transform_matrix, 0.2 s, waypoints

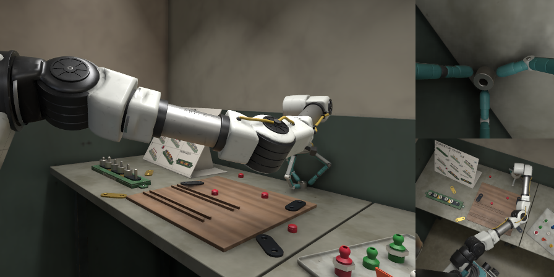R 238 -907 -10, 9 -24 -97, 63 76 -13, 37, tips 0 -25 168, 21 13 167, -21 12 167. Base. Camera -530 -242 285, 92 -37 -13, -37 -93 2
matrix: -0.769 0.633 0.094 0.238 0.599 0.764 -0.240 -0.907 -0.223 -0.129 -0.966 -0.010; gripper: 0.037; thumb: 0.000 -0.025 0.168; index: 0.021 0.013 0.167; middle: -0.021 0.012 0.167
base: 0.000 0.000 0.000

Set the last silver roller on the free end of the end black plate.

matrix: -0.774 0.627 0.091 0.238 0.593 0.768 -0.241 -0.906 -0.221 -0.132 -0.966 -0.011; gripper: 0.023; thumb: 0.000 -0.019 0.168; index: 0.014 0.009 0.167; middle: -0.015 0.008 0.167
base: 0.000 -0.001 0.001
